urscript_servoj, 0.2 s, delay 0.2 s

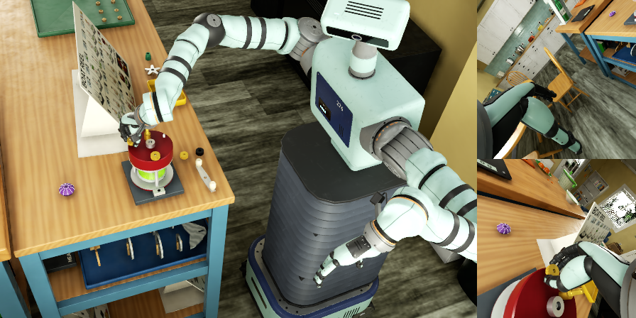R joints 111 34 -97 66 120 -118 158, 629 -140 155, 0 0 -100, 40 -92 0, 18, tips 15 27 104, 21 58 105, 4 58 105. L joints -26 83 65 123 121 -100 53, 357 450 248, 0 0 -100, -100 0 0, 81, tips 13 10 103, 18 -89 104, 3 -90 105. Torso joints 214. Base. Camera 841 877 1188, -32 -61 -73, -92 39 8
servoj([1.9386, 0.5972, -1.6912, 1.1496, 2.0939, -2.0606, 2.7540]) # right
rq_move(197) # right
set_thumb([0.015, 0.027, 0.104]) # right
set_index([0.021, 0.058, 0.105]) # right
set_middle([0.004, 0.058, 0.105]) # right
servoj([-0.4619, 1.4554, 1.1366, 2.1473, 2.1170, -1.7399, 0.9275]) # left
rq_move(0) # left
set_thumb([0.013, 0.010, 0.103]) # left
set_index([0.018, -0.089, 0.104]) # left
set_middle([0.003, -0.090, 0.105]) # left
set_torso([0.214])
set_base([0.000, 0.000, 0.0000])

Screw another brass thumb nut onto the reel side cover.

servoj([1.7966, 0.8412, -1.4781, 1.4986, 1.6574, -1.7074, 2.0972]) # right
rq_move(186) # right
set_thumb([0.014, 0.025, 0.104]) # right
set_index([0.021, 0.060, 0.105]) # right
set_middle([0.004, 0.059, 0.105]) # right
servoj([-0.4614, 1.4555, 1.1352, 2.1457, 2.1171, -1.7387, 0.9259]) # left
